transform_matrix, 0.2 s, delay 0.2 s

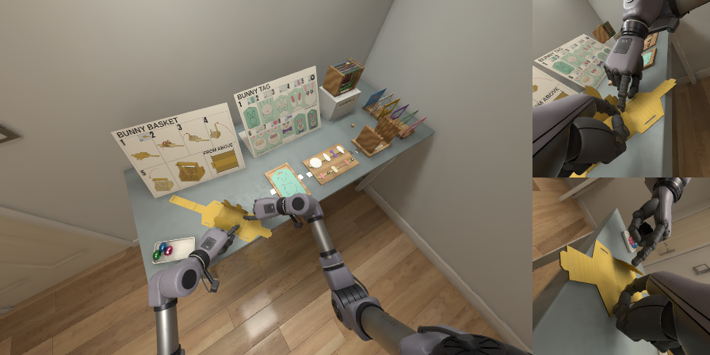R 472 -53 3, 49 20 -85, -9 98 18, 0, tips 33 78 95, 26 110 121, 5 40 64, -11 37 59, -27 36 55. L 375 94 26, 14 -13 -98, -74 64 -19, 0, tips 33 -78 95, 27 -116 119, 5 -40 64, -11 -37 59, -27 -36 55. Base. Camera 224 -18 728, 47 -13 -87, -27 -96 0
right matrix: -0.868 -0.091 0.489 0.472 0.011 0.979 0.202 -0.053 -0.497 0.180 -0.849 0.003; gripper: 0.000; thumb: 0.033 0.078 0.095; index: 0.026 0.110 0.121; middle: 0.005 0.040 0.064; ring: -0.011 0.037 0.059; little: -0.027 0.036 0.055
left matrix: -0.654 -0.742 0.144 0.375 -0.756 0.641 -0.129 0.094 0.003 -0.194 -0.981 0.026; gripper: 0.000; thumb: 0.033 -0.078 0.095; index: 0.027 -0.116 0.119; middle: 0.005 -0.040 0.064; ring: -0.011 -0.037 0.059; little: -0.027 -0.036 0.055
base: 0.000 0.000 0.000

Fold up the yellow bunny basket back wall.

right matrix: -0.868 -0.094 0.487 0.470 -0.002 0.983 0.185 -0.054 -0.496 0.159 -0.854 -0.002; thumb: 0.034 0.078 0.095; index: 0.026 0.105 0.123
left matrix: -0.653 -0.743 0.145 0.390 -0.757 0.641 -0.128 0.084 0.002 -0.193 -0.981 0.002; index: 0.027 -0.115 0.119; ring: -0.012 -0.037 0.059
